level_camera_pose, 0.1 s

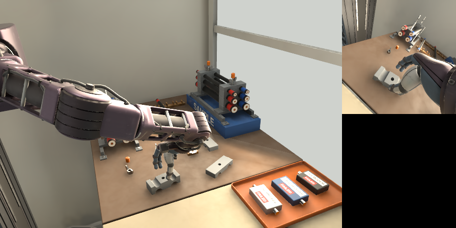R -54 477 598, -18 98 -10, -51 0 86, 45, tips 13 10 105, 20 68 105, 5 68 106, -8 34 56, -18 33 50. Base. Camera 529, -3 44 90, 100 7 0
R486619400482598490449500586045t500500500i500500500m500500500r500500500l500500500 B500500500

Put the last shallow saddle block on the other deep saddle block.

R486625400482598490450500587046t500501500r500500499
